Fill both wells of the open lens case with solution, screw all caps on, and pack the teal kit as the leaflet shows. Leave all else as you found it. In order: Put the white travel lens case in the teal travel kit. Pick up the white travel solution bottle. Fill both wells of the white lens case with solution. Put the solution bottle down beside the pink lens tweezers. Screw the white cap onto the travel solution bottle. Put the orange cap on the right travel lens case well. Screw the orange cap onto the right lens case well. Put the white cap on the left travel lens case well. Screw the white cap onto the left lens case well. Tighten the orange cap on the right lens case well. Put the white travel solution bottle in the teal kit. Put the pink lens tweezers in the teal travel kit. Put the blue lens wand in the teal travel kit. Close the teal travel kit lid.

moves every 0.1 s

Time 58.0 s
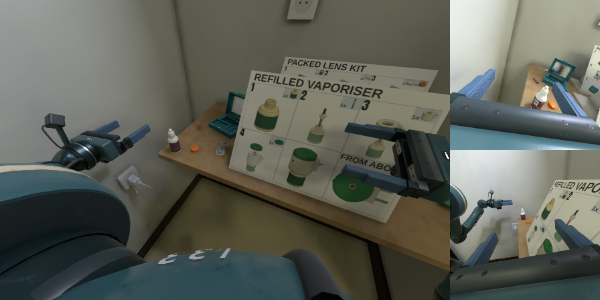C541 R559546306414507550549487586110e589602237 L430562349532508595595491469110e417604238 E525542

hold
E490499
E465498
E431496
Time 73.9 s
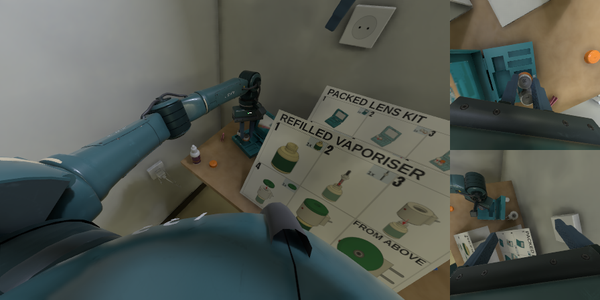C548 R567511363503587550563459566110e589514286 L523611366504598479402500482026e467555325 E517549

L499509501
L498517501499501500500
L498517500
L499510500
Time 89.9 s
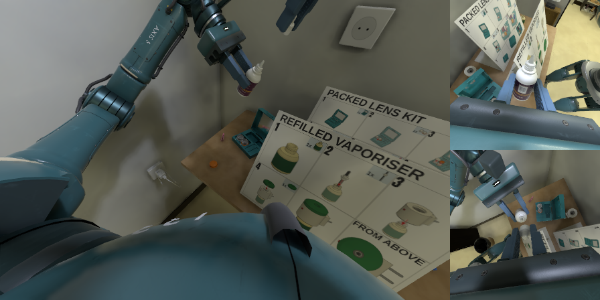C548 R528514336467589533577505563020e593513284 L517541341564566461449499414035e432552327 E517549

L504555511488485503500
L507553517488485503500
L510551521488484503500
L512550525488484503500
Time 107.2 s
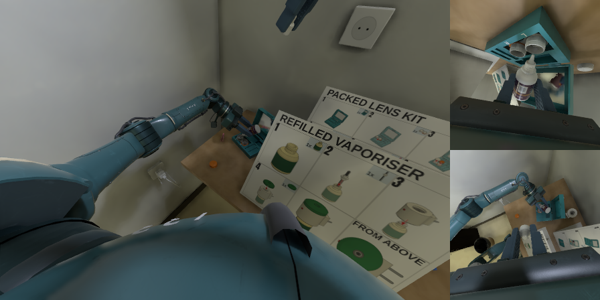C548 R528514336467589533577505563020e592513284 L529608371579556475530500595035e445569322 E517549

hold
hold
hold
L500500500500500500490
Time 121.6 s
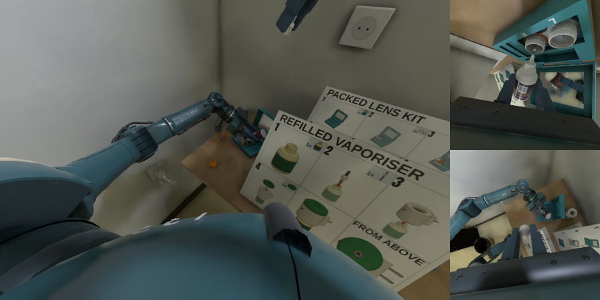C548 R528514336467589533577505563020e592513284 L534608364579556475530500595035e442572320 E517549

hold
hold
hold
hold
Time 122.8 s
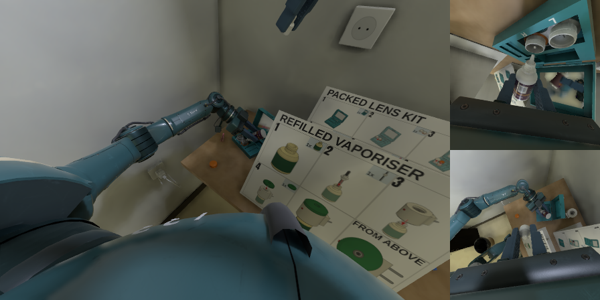C548 R528514336467589533577505563020e592513284 L534608364579556475530500595035e442572320 E517549

hold
hold
hold
hold
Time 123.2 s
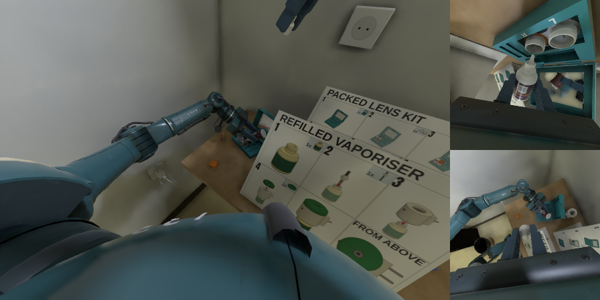C548 R528514336467589533577505563020e592513284 L534608364579556475530500595035e442572320 E517549

hold
L500500500500500500504
hold
hold
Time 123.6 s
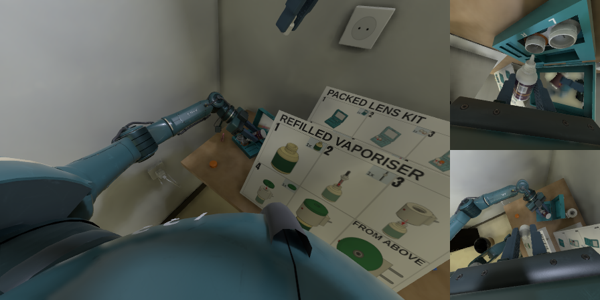C548 R528514336467589533577505563020e592513284 L534608364579556475530500595035e442572320 E517549

hold
hold
L500499500500500500492
hold
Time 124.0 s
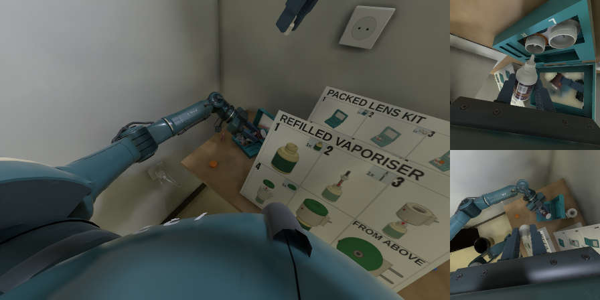C548 R528514336467589533577505563020e592513284 L534608364579556475530500595035e442572320 E517549

hold
hold
hold
L500500500500500500490
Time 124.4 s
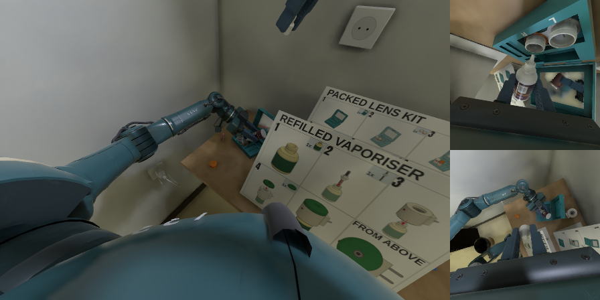C548 R528514336467589533577505563020e592513284 L534608364579556475530500595035e442572320 E517549

hold
hold
hold
hold
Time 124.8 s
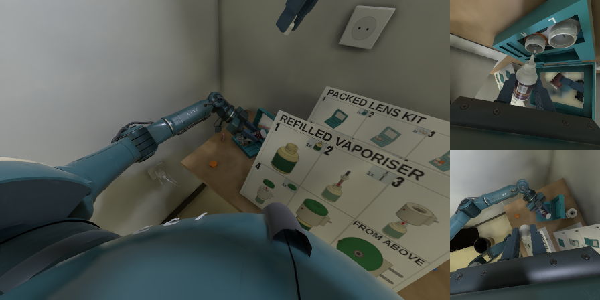C548 R528514336467589533577505563020e592513284 L534608364579556475530500595035e442572320 E517549

hold
hold
hold
hold
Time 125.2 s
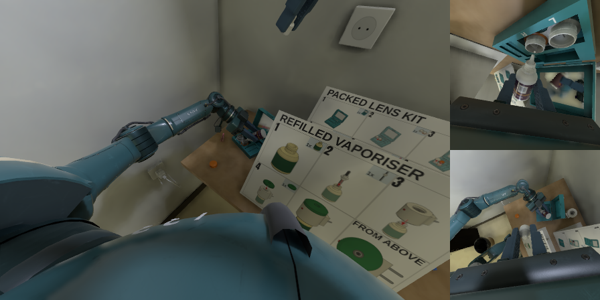C548 R528514336467589533577505563020e592513284 L534608364579556475530500595035e442572320 E517549

hold
hold
hold
L500500500500500500508
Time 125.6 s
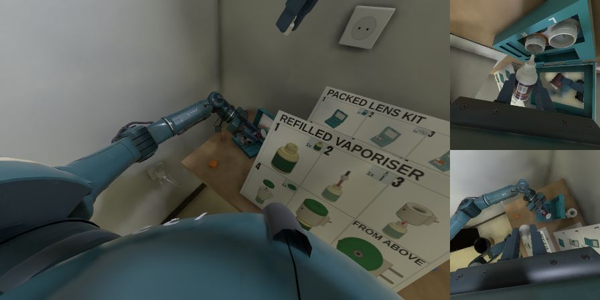C548 R528514336467589533577505563020e592513284 L534608364579556475530500595035e442572320 E517549

hold
hold
hold
hold
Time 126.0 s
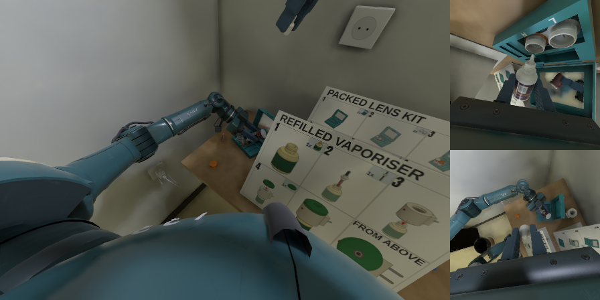C548 R528514336467589533577505563020e592513284 L534608364579556475530500595035e442572320 E517549

hold
L500500500500500500504
hold
hold
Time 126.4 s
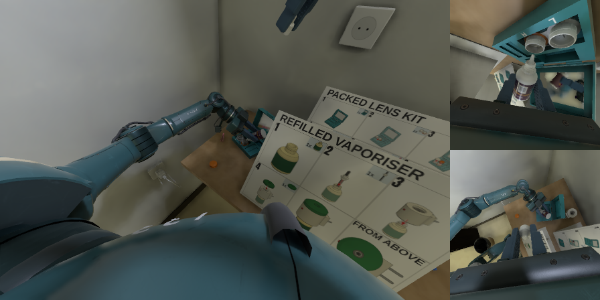C548 R528514336467589533577505563020e592513284 L534608364579556475530500595035e442572320 E517549

hold
hold
hold
L500499500500500500490
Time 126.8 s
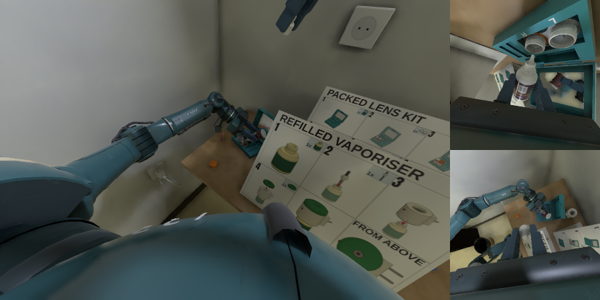C548 R528514336467589533577505563020e592513284 L534608364579556475530500595035e442572320 E517549

hold
L499500500
hold
hold
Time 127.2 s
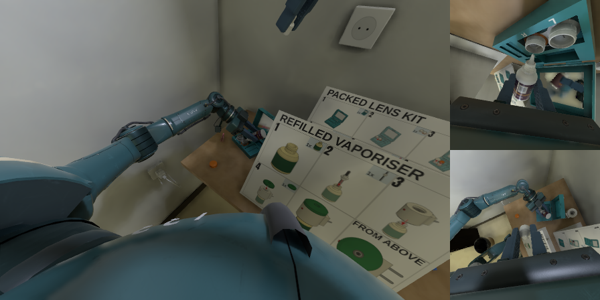C548 R528514336467589533577505563020e592513284 L534608364579556475530500595035e442572320 E517549

hold
hold
hold
hold
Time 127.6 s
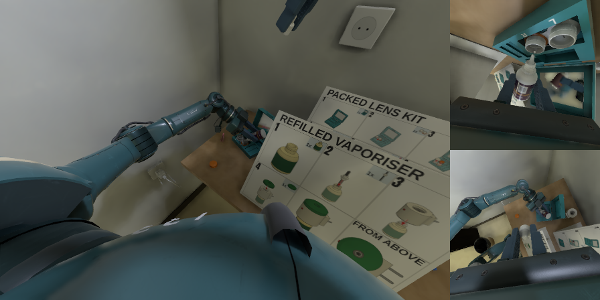C548 R528514336467589533577505563020e592513284 L534608364579556475530500595035e442572320 E517549

hold
hold
hold
hold
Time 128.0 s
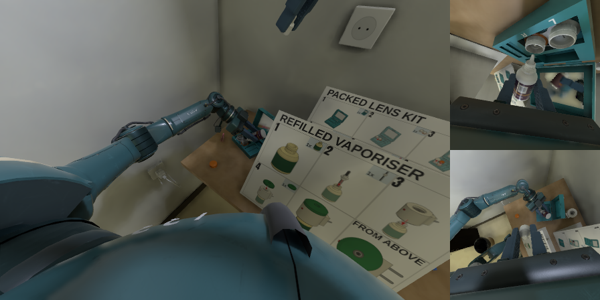C548 R528514336467589533577505563020e592513284 L534608364579556475530500595035e442572320 E517549

hold
hold
hold
hold
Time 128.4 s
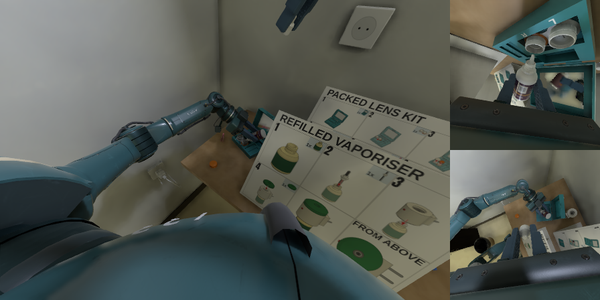C548 R528514336467589533577505563020e592513284 L534608364579556475530500595035e442572320 E517549

hold
hold
hold
hold
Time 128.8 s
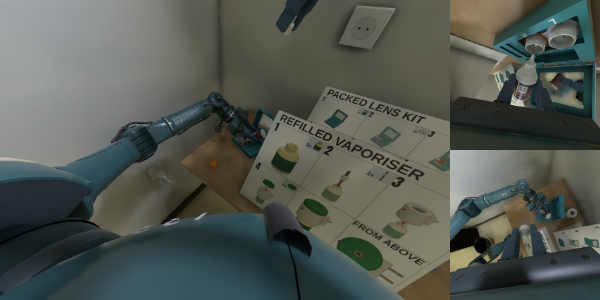C548 R528514336467589533577505563020e592513284 L534608364579556475530500595035e442572320 E517549

hold
hold
hold
hold
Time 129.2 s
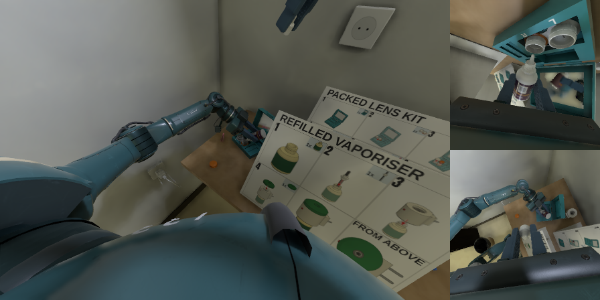C548 R528514336467589533577505563020e592513284 L534608364579556475530500595035e442572320 E517549

L500500500500500500508
hold
hold
hold
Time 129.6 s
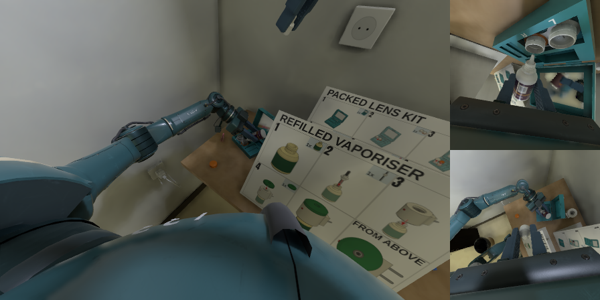C548 R528514336467589533577505563020e592513284 L534608364579556475530500595035e442572320 E517549

hold
hold
L500499500500500500492
hold
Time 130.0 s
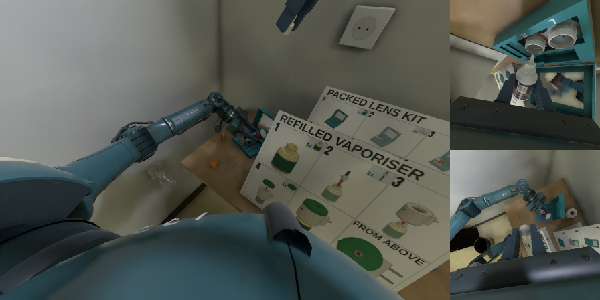C548 R528514336467589533577505563020e592513284 L534608364579556475530500595035e442572320 E517549

hold
L500500500
hold
hold
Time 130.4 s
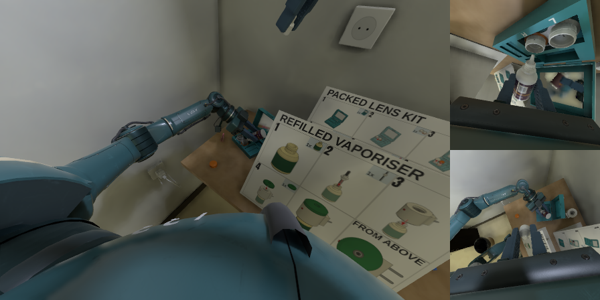C548 R528514336467589533577505563020e592513284 L534608364579556475530500595035e442572320 E517549

hold
hold
hold
L500500500500500499490
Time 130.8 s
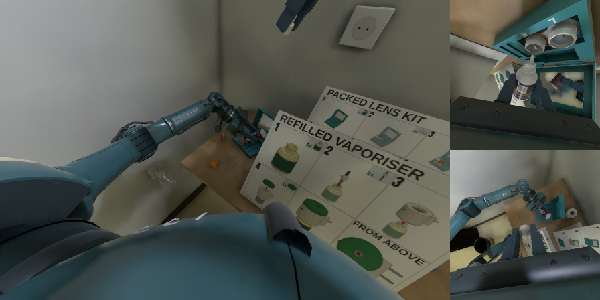C548 R528514336467589533577505563020e592513284 L534608364579556475530500595035e442572320 E517549

hold
hold
hold
hold
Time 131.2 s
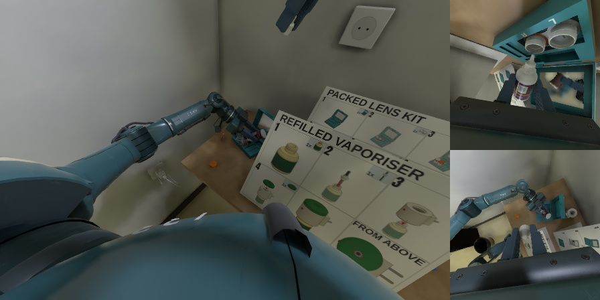C548 R528514336467589533577505563020e592513284 L534608364579556475530499595035e442573320 E517549

hold
hold
hold
hold
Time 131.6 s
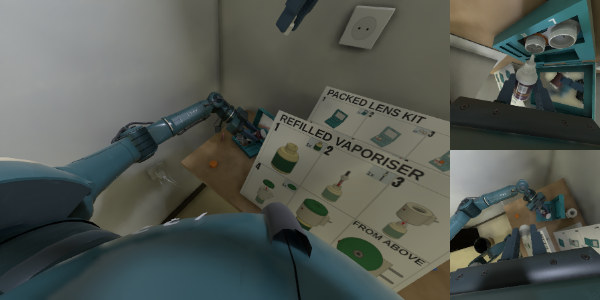C548 R528514336467589533577505563020e592513284 L534608364579556475530499595035e442573320 E517549

hold
hold
hold
hold
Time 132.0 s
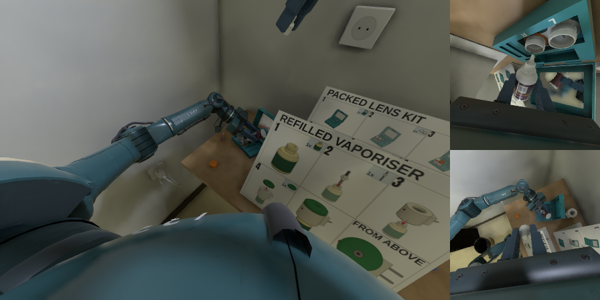C548 R528514336467589533577505563020e592513284 L534608364579556475530499595035e442573320 E517549

hold
hold
L500500500500500500508
hold
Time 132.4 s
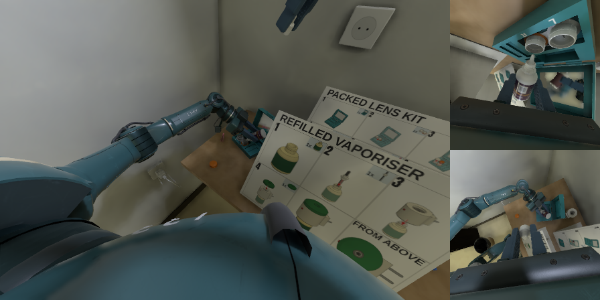C548 R528514336467589533577505563020e592513284 L534608364579556475530499595035e442573320 E517549

hold
hold
hold
hold
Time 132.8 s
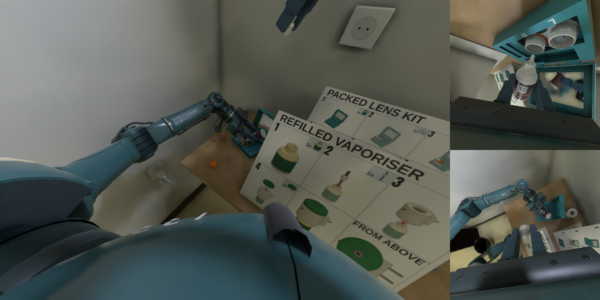C548 R528514336467589533577505563020e592513284 L534608364579556475530499595035e442573320 E517549

L500500499500500500504
hold
L500500500
hold
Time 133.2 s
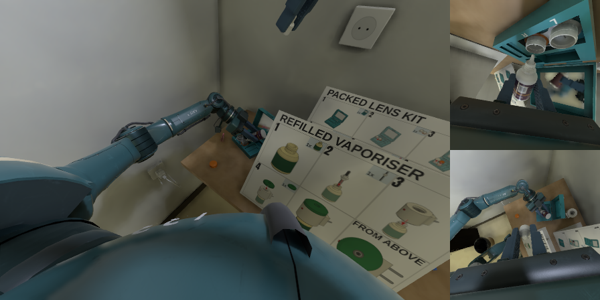C548 R528514336467589533577505563020e592513284 L534608363579556475530499595035e441573320 E517549

hold
hold
hold
hold
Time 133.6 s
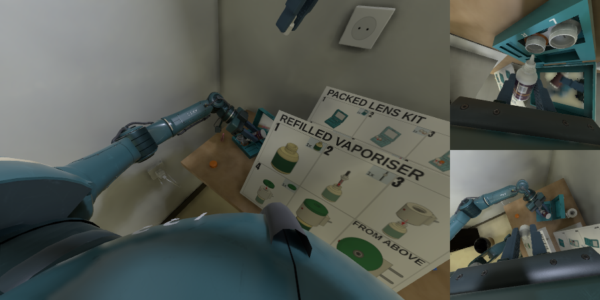C548 R528514336467589533577505563020e592513284 L534608363579556475530499595035e442573320 E517549

L500500500500500500490
hold
hold
hold
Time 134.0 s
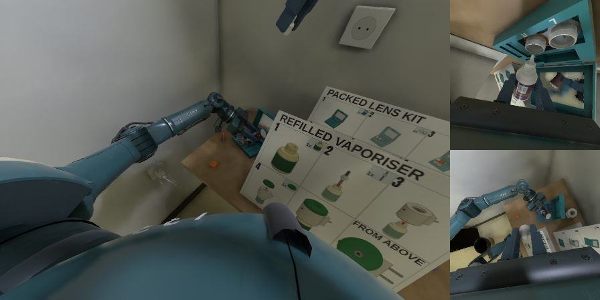C548 R528514336467589533577505563020e592513284 L534608363579556475530499595035e442573320 E517549

hold
hold
hold
hold
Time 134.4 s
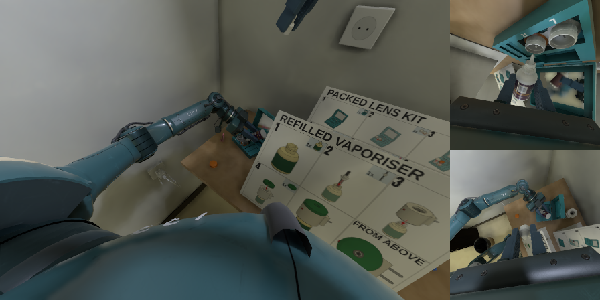C548 R528514336467589533577505563020e592513284 L534608363579556475530499595035e442573320 E517549

hold
hold
hold
hold
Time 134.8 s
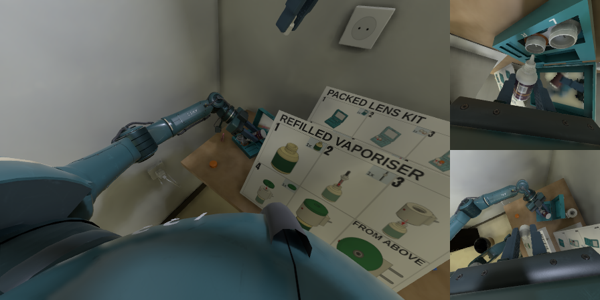C548 R528514336467589533577505563020e592513284 L534608363579556475530499595035e442573320 E517549

hold
hold
hold
hold
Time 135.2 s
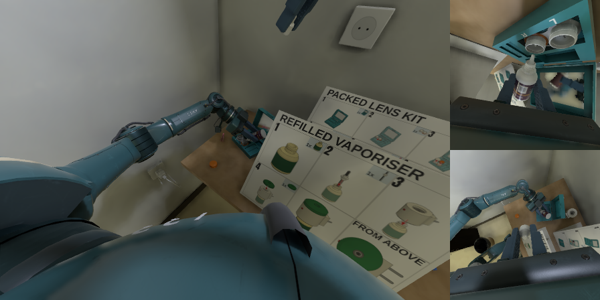C548 R528514336467589533577505563020e592513284 L534608363579556475530499595035e442573320 E517549

L500499500500500500508
hold
hold
hold
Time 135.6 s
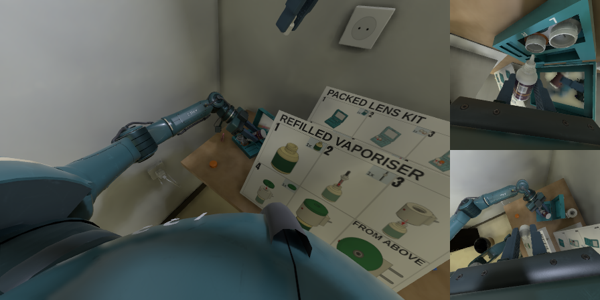C548 R528514336467589533577505563020e592513284 L534608363579556475530499595035e442573320 E517549

hold
hold
L499488500503503500500e500498502
L499473499506507500500
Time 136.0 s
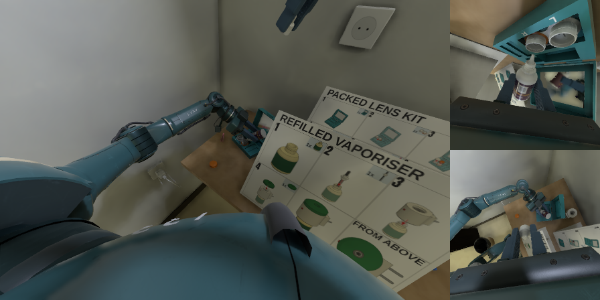C548 R528514336467589533577505563020e592513284 L534608363579556475531499595035e442572320 E517549

L498458498510510499500
L496449497512513499500
L494445496513515499500
L494444494512515498500
